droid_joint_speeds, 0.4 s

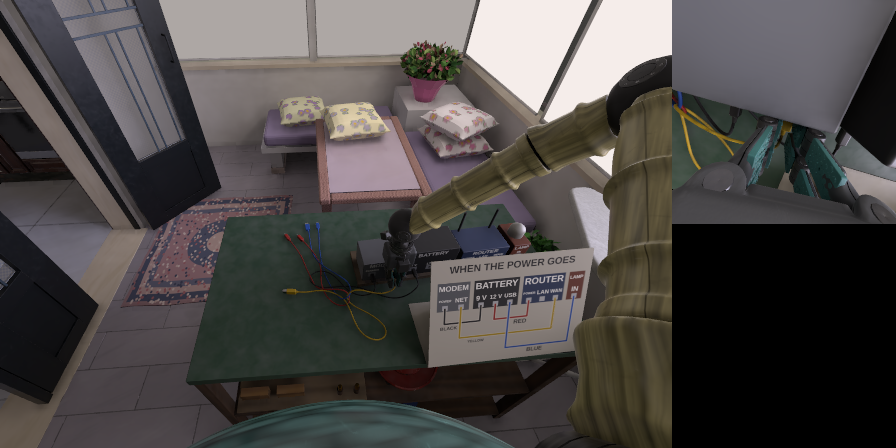R joints 112 41 26 112 89 39 -115, 631 -306 63, 0 0 -100, -6 -100 0, 14. Torso joints 760. Base. Head -12 45. Camera 129 -18 851, 69 -15 -71, -21 -98 0

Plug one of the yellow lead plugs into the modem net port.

[0.01, 0.01, -0.01, 0.03, -0.04, 0.00, 0.04, 1.00, 0.000, 0.000, 0.000, 0.000, 0.00, 0.00]
